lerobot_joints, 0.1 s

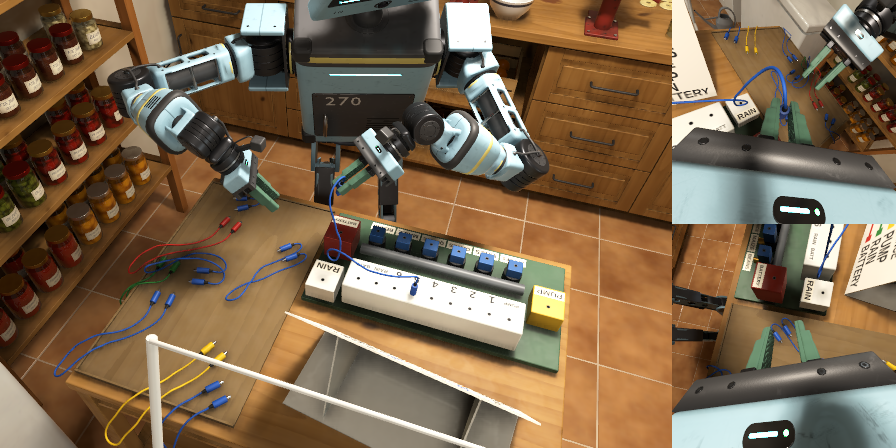R joints 111 63 -77 111 -65 70 -51, 474 -207 196, 6 61 -79, 99 6 12, 31. L joints 90 23 -53 117 -116 67 25, 481 -59 247, 32 -79 -53, -87 -47 16, 13. Torso joints 421. Base. Camera 1311 -75 1023, -68 0 -73, 0 100 1
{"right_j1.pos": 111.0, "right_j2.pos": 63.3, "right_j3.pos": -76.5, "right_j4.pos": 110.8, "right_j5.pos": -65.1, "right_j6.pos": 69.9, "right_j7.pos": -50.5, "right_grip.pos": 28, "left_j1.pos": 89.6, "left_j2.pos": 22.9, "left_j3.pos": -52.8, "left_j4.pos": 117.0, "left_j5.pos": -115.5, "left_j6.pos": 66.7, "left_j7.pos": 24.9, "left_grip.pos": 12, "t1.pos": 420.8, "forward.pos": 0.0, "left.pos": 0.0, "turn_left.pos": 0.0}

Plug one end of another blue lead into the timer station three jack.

{"right_j1.pos": 110.4, "right_j2.pos": 60.6, "right_j3.pos": -78.1, "right_j4.pos": 108.4, "right_j5.pos": -67.7, "right_j6.pos": 75.4, "right_j7.pos": -56.5, "right_grip.pos": 28, "left_j1.pos": 92.2, "left_j2.pos": 24.9, "left_j3.pos": -54.8, "left_j4.pos": 118.4, "left_j5.pos": -114.4, "left_j6.pos": 71.1, "left_j7.pos": 21.6, "left_grip.pos": 0, "t1.pos": 420.7, "forward.pos": 0.0, "left.pos": 0.0, "turn_left.pos": 0.0}
